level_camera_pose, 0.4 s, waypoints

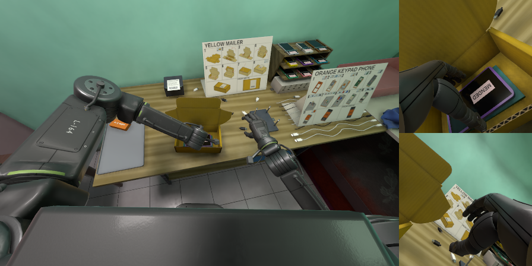R 193 457 330, -17 71 68, -17 -70 69, 50, tips 12 8 105, 17 71 105, 3 71 105, -10 71 102, -23 73 92. L -2 573 337, 0 100 2, 1 2 -100, 81, tips 12 8 104, 18 -86 105, 3 -86 105, -11 -87 102, -23 -86 87. Base. Head 1 57. Camera 610, 0 84 54, 100 0 0
R548614332483571568483430569050t500500500i500500500m500500500r500500500l500500500 L500643334500600502501502400081t500500500i500500500m500500500r500500500l500500500 B500500500 E500500

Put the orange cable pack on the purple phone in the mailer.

Ri500501500 L485628331500600508499508400065t500490500i500508501m500509500r500510500l500506503 E499500
